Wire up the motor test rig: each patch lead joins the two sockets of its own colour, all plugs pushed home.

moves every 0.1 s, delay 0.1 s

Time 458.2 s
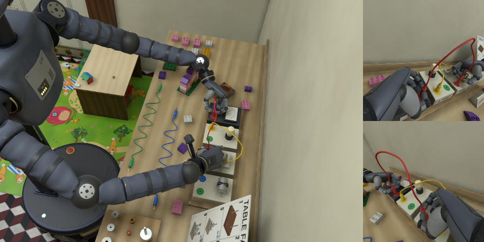C555 R533761399490572569598495519002t518535607i518558609m506545562r490543555l478541551e440716339 L541761440480562424406509532002t518466606i518443608m507455562r490457556l478458551e453731511

Lt502479486i504519487
Lt503477484i505521485
R499505502 L500505502t503476483e503498499
R499507502500500501500 L500508501
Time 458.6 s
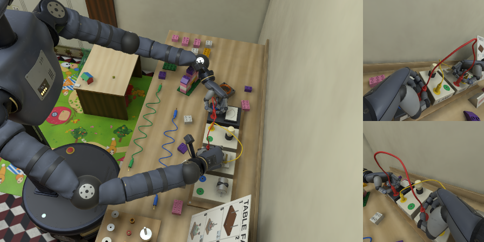C555 R533761399490572569598495519002t518535608i518558609m506545562r490543555l478541551e440716339 L541762440480562424406509532002t518466606i519443608m507455562r490457556l478458551e453731511

R499509502 L501510501500500501500
R500509502 L500511500
R499509502500500501500
R499508502 L500509501
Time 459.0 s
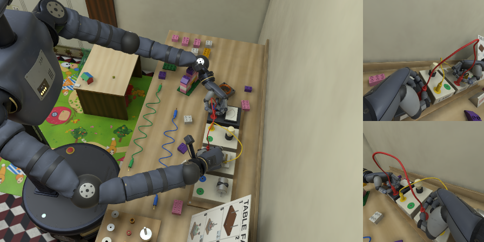C555 R533763399490572569598496519002t518535607i518558609m506545562r490543555l478541551e440717340 L541763440480562424406509532002t518465606i519442608m507455562r490457556l478458551e453731510

Lt502478484i505523483
L501508501
Rt503525482i505477483 Lt502479486i505521485
R499505502t502521486i504480487 L500505501t501483489i504518488
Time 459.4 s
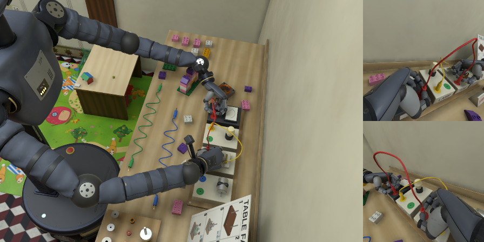C555 R533763399490572568598496519002t518535607i518558609m506545562r490543555l478541551e440717340 L541763440480562424406509532002t519465606i519442608m507455562r490457556l478458551e453731510

R499502502501500500500t502519488i504483489 L499502501500500500500t500488493i502513492
Rt501515491i502487492m500499502r499499502l500500501 Lt500495497i501506497
Rt500505497i500497496m500498507r500498506l500499503 L500501501t500501500i499499500
Rt499497501i499504499m500499507r500497510l500499505 Lt500502500i497498500
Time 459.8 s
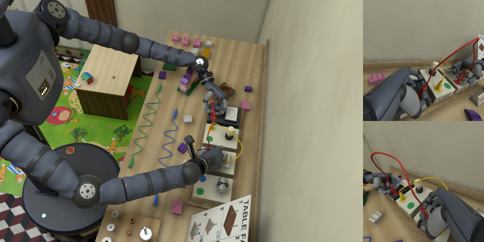C555 R533763399490572569598496519001t518535607i521558609m506544565r490543557l478541552e440717339 L541763440480562424406509532002t519465605i520442608m507455562r490457556l478458551e453732511

Rt499495501i497506499m500498508r500498509l501498505 Lt500504501i499497500
R499501501t500495501i498506500m500500506r500499507l501499504 Lt500504501i499497500
Rt500497499i499503500r500499505 Lt500502500i499497500
Rt500500499r500500505l500500502
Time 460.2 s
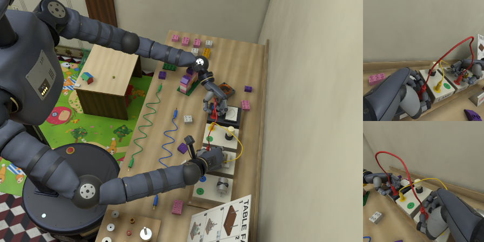C555 R533763399490572569598496519008t517530608i518564608m506543573r490541564l479539557e440717339 L541763440480562424406509532008t519469606i519438609m507455562r490457556l478458551e452732511

Ri500499500r499500505l500500502 Lm500501505r500501502l500501501
R498499503r499499505 L501497501503500499500t499500500m500501506r500502506l500502505
R498496504 L502492501506500498500i499500499m500500506r500501505l500501504
R499494505r500499504e497496492 L502489501508500497500m500500506r500501503l501501506
R499493506 L501490501508499497500m500501505r500502504
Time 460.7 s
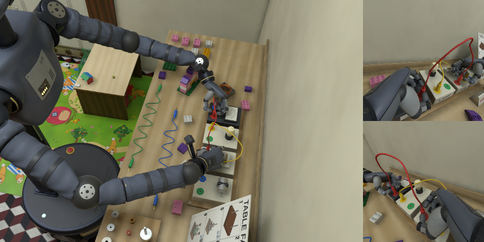C555 R533762399490572569598496519008t517531607i518564608m506543574r489540567l478539559e440716339 L541762439481566427406509533008t518469606i518437608m507456568r490459560l478460554e453730512

R498494505r501499502 L500493501505499497500m500501504l501501504
R498497503 Ll500500502
Lr500500502
Rt500503500i500497500r500500498 Lt500497501i501503500m500500501r500499502
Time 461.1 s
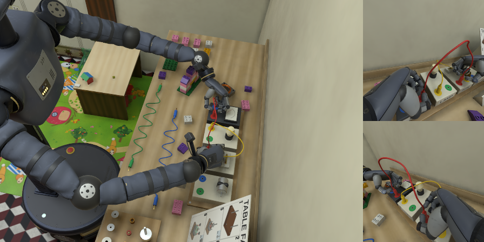C555 R533760400490572569598496519008t517531607i518564608m506543574r490540569l478539559e440714338 L541759440484572432406510532007t518469606i518437608m507457573r490461564l479461559e453728515

Rt500505500i500495500r500500497 Lt500496500i501505500
Ri501495500 Lt500496500
Ri501495500r500500498 Lt500497500i500505500
Rt500500499i500498499 Li500503500
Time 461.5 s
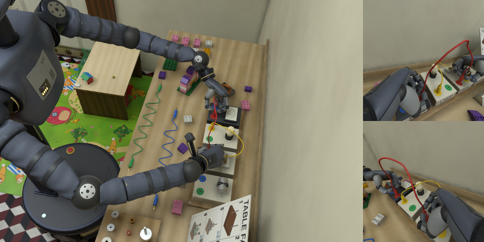C555 R533760400489571569598496519002t517534607i518560608m506543574r490540567l478539559e440714338 L541759440484572432406510532002t518466606i519441608m507457574r490460566l478461559e453728515

Rt501503497i501496497m500500498r500500497l500500498 Lt500498500
Rt501507496i501493496m500500497r500500497l501500497 Lt500498500
Rt501507496m500500497r500500497 Lt500500499i500502499r500500499
Rt500505498i501496499m500500497r500500497l501501498 Lt500499498i501504498m500500497r500500497l501500498
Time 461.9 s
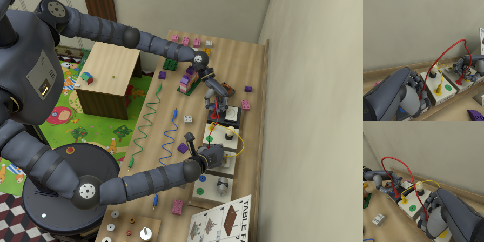C555 R533759400490571569598496519000t518537605i519555606m506543571r490540564l479539557e440714338 L541759440484572432406510532000t518463606i519443608m507457574r490460566l478461559e453728515

Rt500505498i501496498m500500497r500500497l501501498
Rm500500497r500500497l500500498 Lt500498499m500500497r500500497l501500497
Ri500495498m500500497r500500497l500500498 Li500503499m500500497r500500497
Rt500505498m500500497l500500498 Lm500500497r500500497l500500498
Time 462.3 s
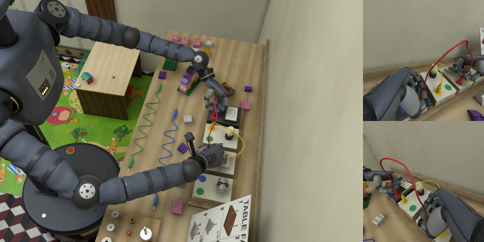C555 R533759400490571569598496519000t518538605i519555607m506543567r490540560l479540554e440714338 L541759440484572432406510532000t518464606i519445607m507457570r490460562l479461556e453728515

Rt500504498i500496498m500500497r500501497l500501498 Lt500497499i500504499m500500497r500500497l500500498
Rt500502499i500498499l500501498 Lm500500497l500500498
Ri500498500m500501499 Lm500500497r500499498l500499498
Rm500501501r500501500l500500501 Lm500499498
Rt500502500r500501501 Lt500497499i500502499m500499500r499498500
R499500501m500500502 Ll500500501
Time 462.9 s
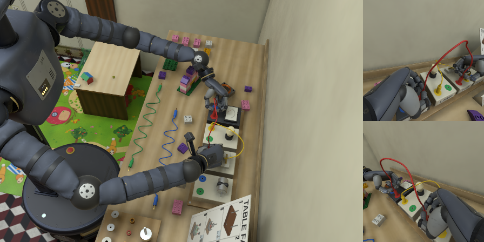C555 R533759400490572569598496519000t518537606i519555607m506544565r490542558l478541553e440714338 L541759440484572432406510532000t518464606i519446608m507456566r490459559l479460553e453728515

Rm500500502r500500502l501499501 Lm500500502
Rl501499501 Lt500498499r500500501
R499501501 Lm499501502r500501502l501500501
Rm500500501l500500501 Lt500499500i500501500m499501502l501501502
R499502501t500501499i500499499m500499502r500499501l500500501 Lm500500503r500500502
R499506501m500499503r500499502l500500502 L502501501r500500502l500501502
R499509501500500501500i500499500 L502503501m500500502
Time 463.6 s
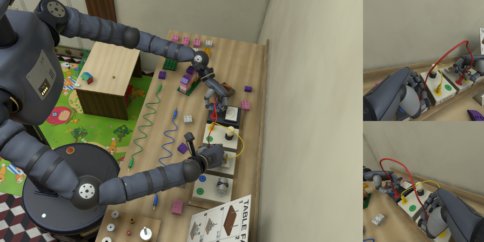C555 R533759400490572569598496519000t518537606i519555608m507544568r490541561l479540555e440715338 L541759440484572432406510532000t518464606i519446608m506457570r490459562l479461556e454728515

R499511501t499502500i500498499r500500502 L502507501500500501500m500500502r500500502
R499514501499500502500t499504499i501495498m500501500r499500500 L501510502l500500501
R500516502t499506498i501493497m500501498r499501498l500500498 L502513502
R500518501t500507497i502492497m500500497r500500497 L502515502501500502500
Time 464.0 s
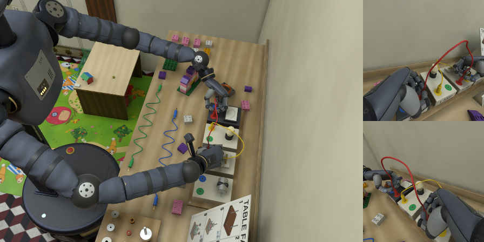C555 R532761400489572569598496519000t519538605i519555607m507544570r490541562l479540556e441715340 L541759440484572432406509532000t519464606i519445608m507457572r490459564l478461558e454728514

R500520501499500502500m500500497r500501497l501501498 L502518501i500502499
R500523500499499503500m500500497r500501497l501501498 L502520501t499497499i501504498m500500499r500500499l501500499
R500526501m500500497l500501498 L503520501501501502500t499496499m500500497r500500497l501499498
R500527501 L503524502t499495499i501506498
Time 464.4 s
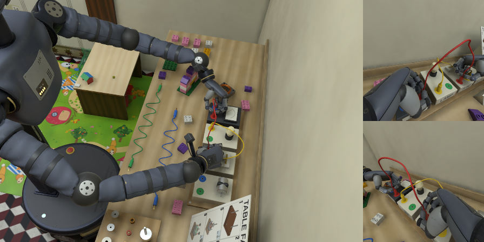C555 R533761400489572569598496519000t521538604i521554606m507544566r490542559l479541553e441716341 L541761440484572432406509532000t519464605i519445607m507456572r490459564l478461558e454729512

R500527500i499493498m500501498r500501498l500501498 L503527502502500503500t499493498i501508497m500500497r500500497l501499498
R500527500499500504500 L503528502m500500497r500500497l500500498
L502528502t498493498m500500497l500500498
Li501508498m500500497r500499497l500500498
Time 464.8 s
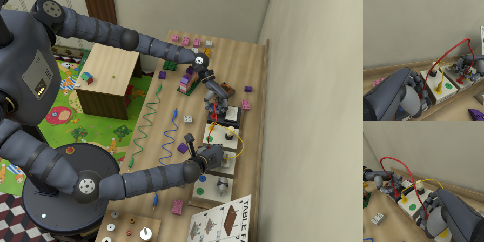C555 R533761401489571570598496519000t521538604i519555605m507545563r490543556l478542551e442716343 L541761439483571432406509533000t521463604i519446606m507456568r490459560l479460555e455728511

Lm500500497l500499498
hold
Lm500499498r500499498l500499498
hold
R499524498499500503500 L502525503
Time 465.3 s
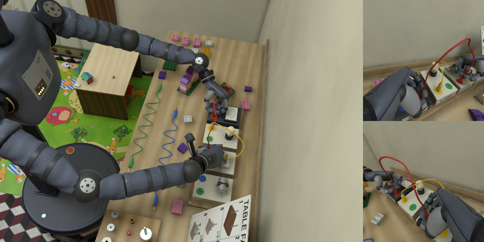C555 R533762401489571569598496519000t521537605i519554604m507545563r490543556l478542551e442716343 L541761439483571432406509532000t521463604i519446606m507456563r490458557l478459552e455729511

R499518499499500502500 L501519503501500502500
R499512500499500501500 L500513502501500501500
R498506500500500500500 L500506501500500500500
R498503501t498507498i500495500l500499500 L499503501t498494498i501507498
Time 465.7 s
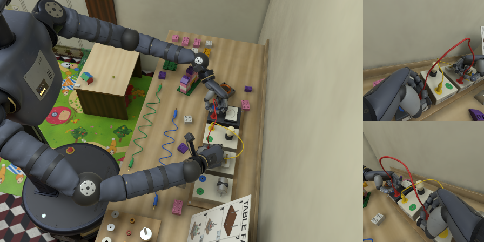C555 R533761401490572569598495519000t520538605i519553605m507545563r490543556l478542551e441716340 L542761439484572432406510532000t520463605i519446607m507455563r490458556l478459551e454729513

Rt498501500i499502501m500500502r500500503l500499502 Lt498499499i500500499m500501504r499500503l501501503
Rt498494501i498509502m500499507r500497505l501498504 Lt498506502i499492500m500502508r500501504l501502507
Rt498490502i498512502m500499510r500498509l501498507 Lt498509501i499489500m500501507r500502506l500501505
Rt499490502i498512502l501498507 Lt498510503i499489501r500501503l500501503
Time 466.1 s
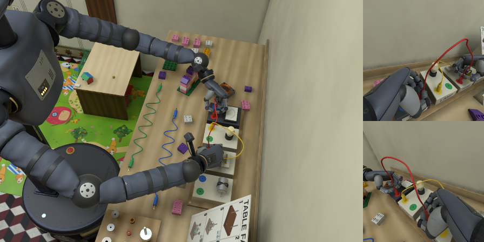C555 R532761401490572569598496519004t518533606i518561607m507544570r490541561l479540555e440716339 L541761439484572432406509532004t518467606i518439607m507457570r490459561l479460556e453729514

Rt499495500i499506500m500500505r500499506 Lt498506500i499495500m499499505r500500502l500500502
Rt500499499i500501500r500499504l500500502 L500501501t499501499r500500502
Rr500499503 Lt500499499l500500502
R498498501 L500499503m500500501r500500502
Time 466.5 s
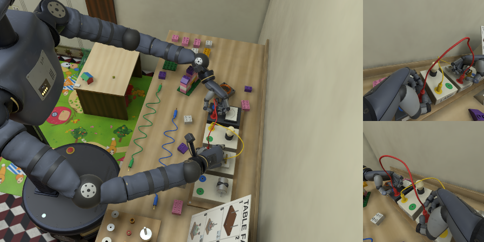C555 R533762401489572569598496519012t517528606i517566608m507543574r490540566l479539560e440716339 L541761439483572432406509533012t517472606i517434607m506456574r490459563l478461558e453729514

R498493499 L500495505r500500502e504493502
R499487497 L501489508l501500501
R499480495 L502483513
R499475494r500500499e496485485 L503479515r500500501
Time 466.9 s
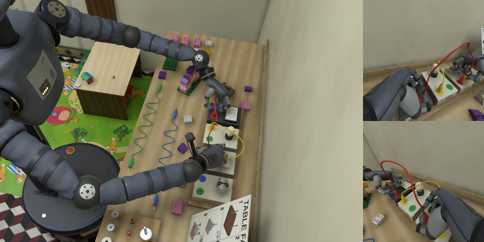C555 R533757399489571569598496519011t517528606i518565608m507543574r490540568l479539560e440714337 L542757442483572432406509533011t517472606i517434607m506457574r490459565l479461560e454727517

R500472492e496484485 L505477518
R500473493 L504479517
R500479494 L504482514
R500486497 L502488510
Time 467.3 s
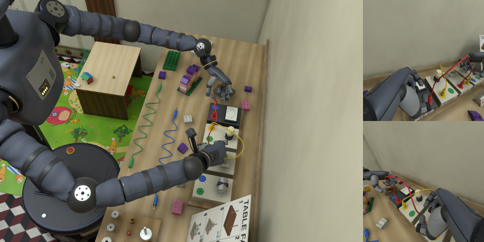C555 R533746396490571569598496519011t517528606i518565608m507543574r490540567l479539560e440708333 L543748448484572432406509532011t517472606i517434607m506457574r490459566l479461560e454723520

R500494500
L500500502
hold
hold
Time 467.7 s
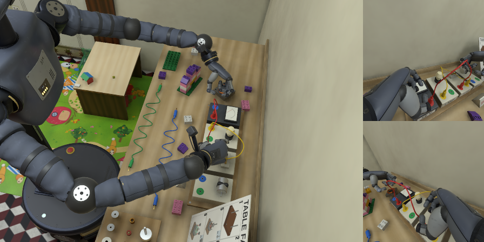C555 R534744395489572569598496519011t517528606i518565608m507543574r490540567l479539560e440706332 L544746450483572432406509532011t517472606i517434607m506457574r490459566l479461560e455722521

R492503497495502499500t500499500i500501500 L494504501504501498500t500504500i500497500
R485506491490503498500 L488506501509502496500
R479508487486504498500 L483507502513502495500
R477508486483504498500 L481508501516503494500
